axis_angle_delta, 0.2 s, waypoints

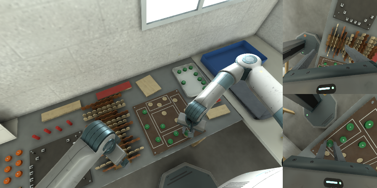R 389 -32 42, -8 -7 -99, 76 64 -10, 28. L 405 361 217, 0 0 -100, 90 43 0, 128. Base. Camera 245 292 880, 50 -19 -85, -41 -91 -3

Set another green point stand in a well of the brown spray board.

right position: 0.0 0.0 -0.8; rotation: 0.18 -0.98 -0.02 0.3; gripper: 1.8
left position: 0.0 -0.1 0.0
base: 0.0 0.0 0.0
